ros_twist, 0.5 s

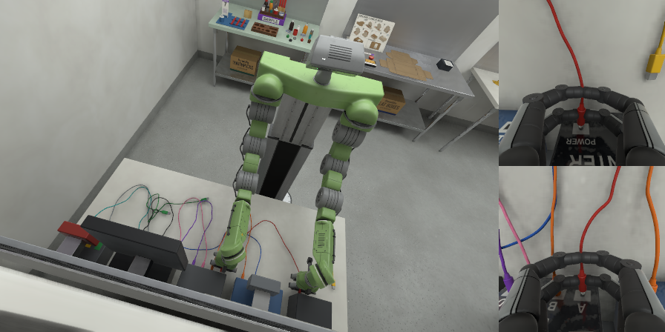R 660 -181 33, -2 -10 -99, 2 99 -10, 0, tips 19 -6 129, 18 5 130, -18 10 129, -18 -10 129. L 659 170 31, 1 0 -100, -1 100 0, 0, tips 18 5 129, 18 -4 129, -18 -11 129, -18 10 129. Base. Camera 892 -160 1124, -59 -3 -81, -23 96 14

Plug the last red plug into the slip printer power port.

right_twist: {linear: {x: 0.027, y: 0.000, z: 0.000}, angular: {x: 0.00, y: -0.06, z: 0.00}}
right_gripper: {position: 0.000}
right_thumb: {thumb_x: 0.000, thumb_y: 0.000, thumb_z: 0.000}
right_index: {index_x: 0.000, index_y: 0.000, index_z: 0.000}
right_middle: {middle_x: 0.000, middle_y: 0.000, middle_z: 0.000}
right_ring: {ring_x: 0.000, ring_y: 0.000, ring_z: 0.000}
left_twist: {linear: {x: 0.026, y: 0.000, z: 0.001}, angular: {x: 0.00, y: 0.00, z: 0.00}}
left_gripper: {position: 0.000}
left_thumb: {thumb_x: 0.000, thumb_y: 0.000, thumb_z: 0.000}
left_index: {index_x: 0.000, index_y: 0.000, index_z: 0.000}
left_middle: {middle_x: 0.000, middle_y: 0.000, middle_z: 0.000}
left_ring: {ring_x: 0.000, ring_y: 0.000, ring_z: 0.000}
cmd_vel: {linear: {x: -0.001, y: 0.000}, angular: {z: 0.000}}
